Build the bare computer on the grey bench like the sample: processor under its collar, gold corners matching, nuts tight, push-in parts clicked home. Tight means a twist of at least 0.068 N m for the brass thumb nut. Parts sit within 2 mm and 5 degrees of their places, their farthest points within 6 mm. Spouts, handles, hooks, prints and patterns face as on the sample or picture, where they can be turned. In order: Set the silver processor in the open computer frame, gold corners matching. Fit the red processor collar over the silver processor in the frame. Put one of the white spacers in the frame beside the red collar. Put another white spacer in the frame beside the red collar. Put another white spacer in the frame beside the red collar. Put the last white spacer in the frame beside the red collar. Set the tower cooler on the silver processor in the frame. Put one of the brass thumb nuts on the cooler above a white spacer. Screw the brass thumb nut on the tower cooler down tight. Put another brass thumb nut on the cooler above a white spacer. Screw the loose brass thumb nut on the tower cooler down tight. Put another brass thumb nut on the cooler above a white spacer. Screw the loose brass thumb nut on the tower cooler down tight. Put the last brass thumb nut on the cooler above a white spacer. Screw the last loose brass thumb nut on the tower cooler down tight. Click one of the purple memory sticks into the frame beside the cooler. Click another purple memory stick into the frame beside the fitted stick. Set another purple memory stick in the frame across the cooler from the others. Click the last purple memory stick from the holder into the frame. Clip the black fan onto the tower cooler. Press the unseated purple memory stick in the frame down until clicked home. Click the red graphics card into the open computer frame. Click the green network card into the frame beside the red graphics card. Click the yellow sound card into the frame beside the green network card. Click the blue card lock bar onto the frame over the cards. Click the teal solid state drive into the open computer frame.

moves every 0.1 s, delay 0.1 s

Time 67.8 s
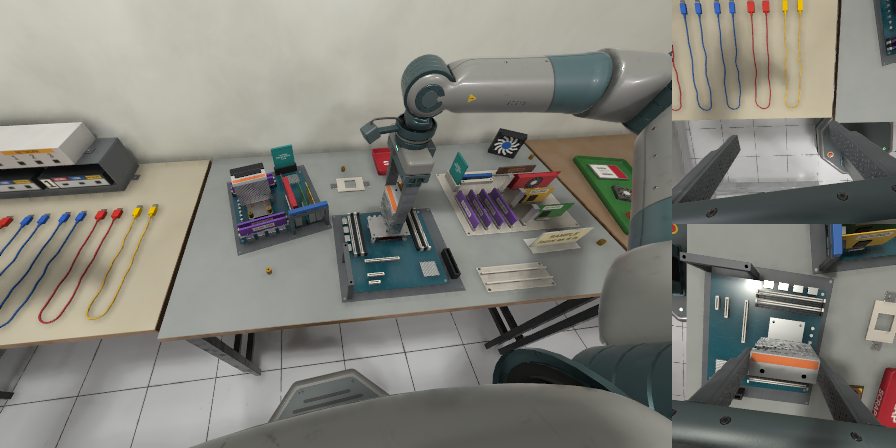C552 R534611351500600500490500600087e617540336 L361567297500600500597500523128e345502214 E488552

R501504500
R501503499
R501502499
R501503499
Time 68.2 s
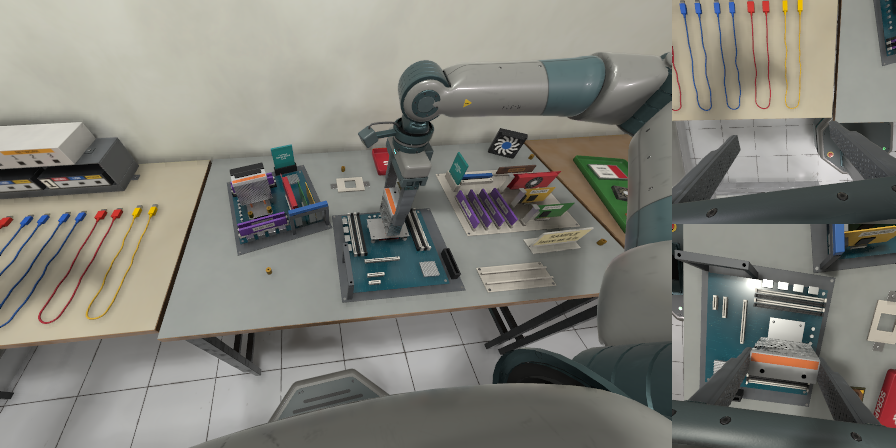C552 R534613351501600500490500600087e617541336 L361567297500600500597500523128e346502214 E488552

R501504499
R501504499
R501503499
hold
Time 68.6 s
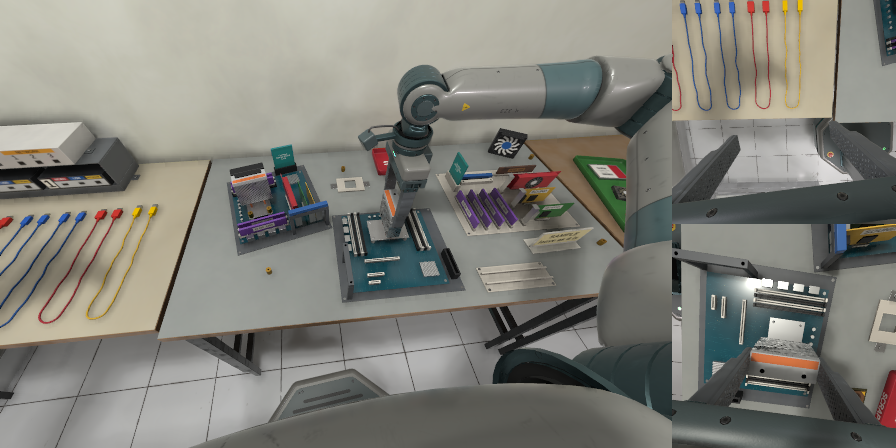C552 R534615351501600500490500600087e617541336 L361567297500600500597500523128e346502214 E488552

hold
hold
R500501499500500500510
R500501499500500500508
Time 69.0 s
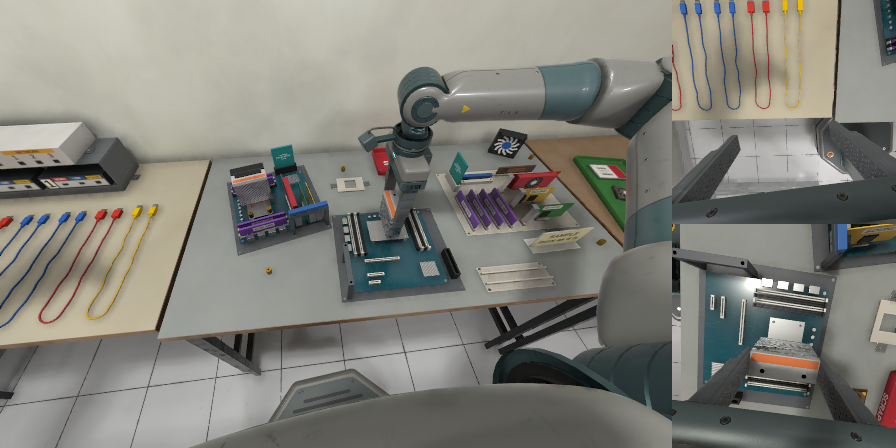C552 R534615351500600500490500600094e617542336 L361567297500600500597500523128e346502214 E488552

hold
hold
R501497499
R501485499
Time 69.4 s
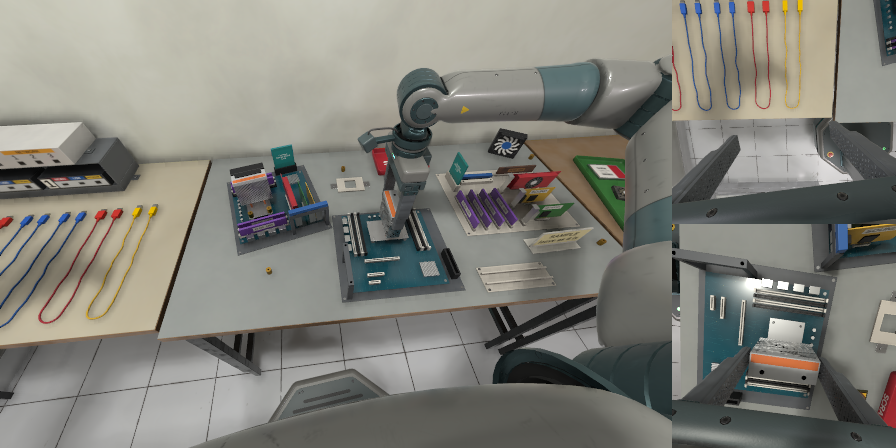C552 R534616351500600500490500600095e617542336 L361567297500600500597500523128e346502214 E488552

R501469500
R499454504
R496448511501499500500e491472501
R489459527500498500500e481478508
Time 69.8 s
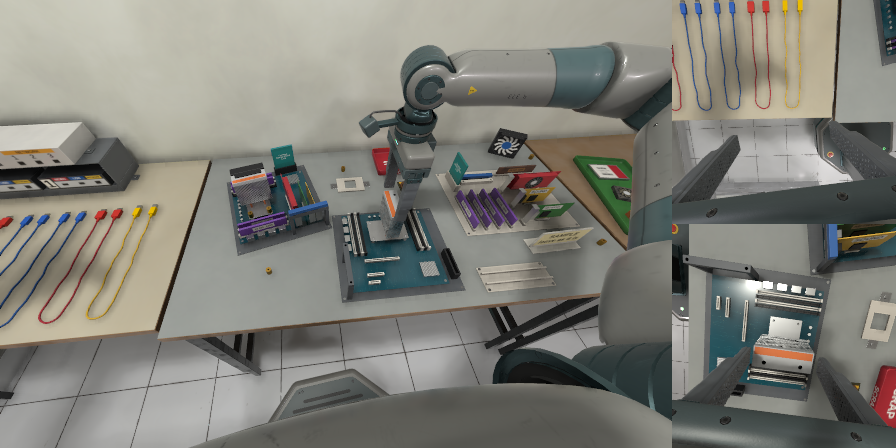C552 R534604353500600500490500600095e617536336 L361567297500600500597500523128e345502214 E488552

R482475544500497500460e471486515
R476489556500497500460
R474496563500497500460
R474499564501497500467
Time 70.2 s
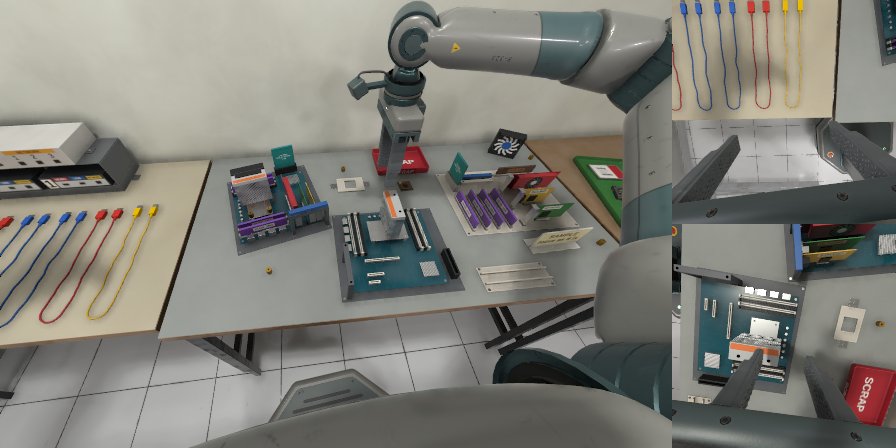C552 R527598368500600499487501599050e607533341 L361567297500600500597500523128e346502214 E488552

R474500565501497500500
R474500565501497500500
R474501565501497500500
R474504564502497500500e446504517
